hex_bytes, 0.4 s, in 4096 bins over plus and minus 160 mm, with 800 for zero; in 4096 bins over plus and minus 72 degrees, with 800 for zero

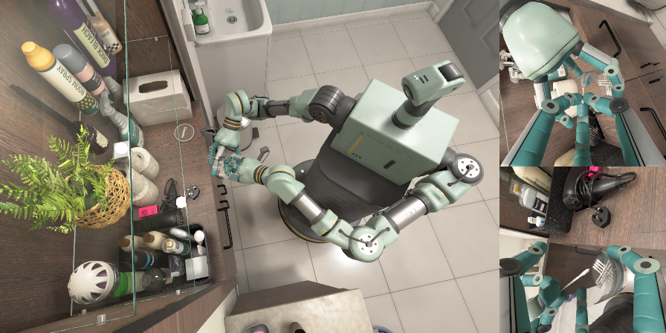R -118 903 342, -28 61 -74, 21 79 57, 97, tips 0 -67 147, 45 24 148, -46 24 148. L -85 864 334, -72 55 43, 67 72 21, 0, tips 0 10 147, 6 -5 147, -5 -3 145. Camera 1912, -1 94 35, 100 1 0

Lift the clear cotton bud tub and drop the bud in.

8008008008008008006C28008008008008008008008008007FF804821800800800FFF800800800800800800800800800
